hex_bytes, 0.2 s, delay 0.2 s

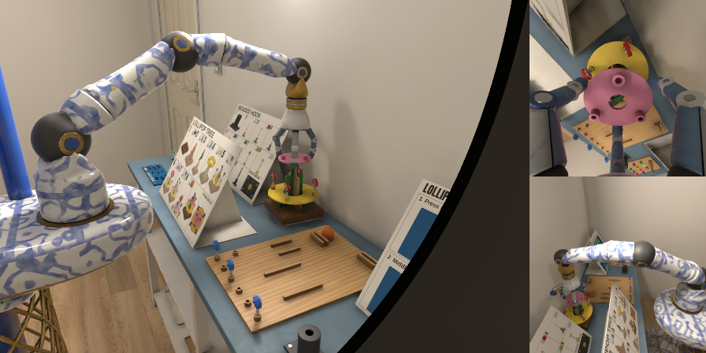R 92 353 1054, 0 100 0, 82 0 -58, 95, tips 0 -55 147, 48 27 146, -49 27 147. Base. Camera 1345, 0 37 93, 100 0 0

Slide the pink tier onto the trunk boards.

802801879800800800705800800800800800800800800800800800800
